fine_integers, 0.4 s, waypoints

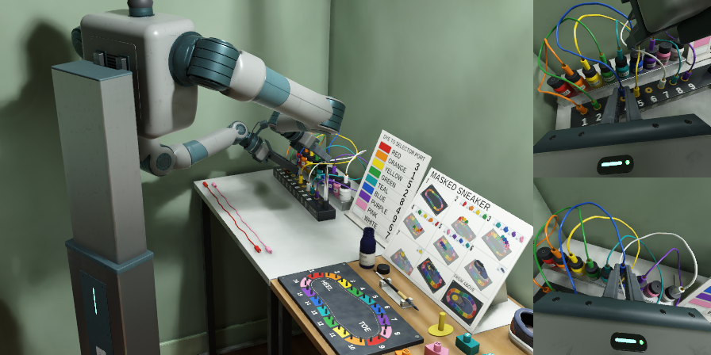R 773 -79 953, 71 -22 -67, -30 -95 0, 12. L 723 25 898, 62 -53 -58, -65 -76 0, 12. Base. Camera -1036 -1377 1813, 69 61 -39, 66 -75 -1
77336,-7851,95277,27278,-4183,12226,1247,72277,2499,89818,23771,-8848,12295,1245,0,0,0

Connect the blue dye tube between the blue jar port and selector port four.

76798,-8271,94677,27276,-4185,12232,45,72400,2397,88667,23766,-8851,12301,2,8,0,1
